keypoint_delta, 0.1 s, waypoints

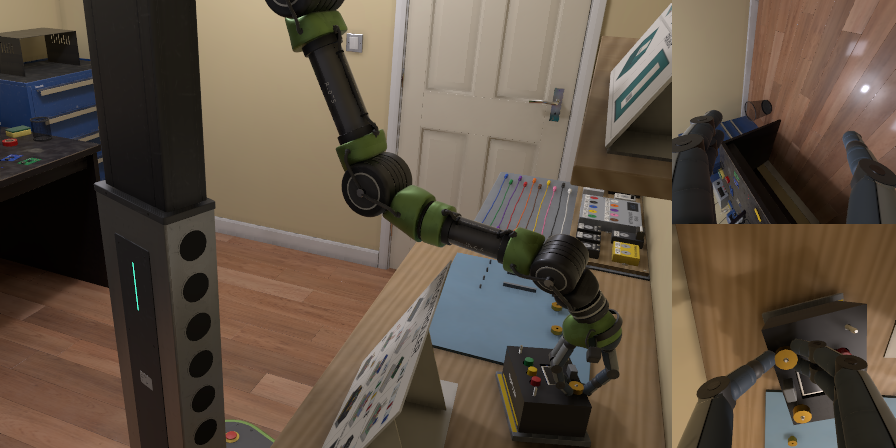R 436 672 855, 0 100 1, -97 -1 23, 16, tips 0 -17 145, 12 16 146, -12 16 146. L -613 702 1833, 5 74 67, -12 67 -73, 126, tips 0 75 145, 12 -74 147, -12 -74 147. Base. Camera 1620, 1 41 91, 100 -3 0

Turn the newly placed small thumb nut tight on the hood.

R500498502504500493497500502t500498500i500502500m500502500 L500500501500500498500501499 B500500500
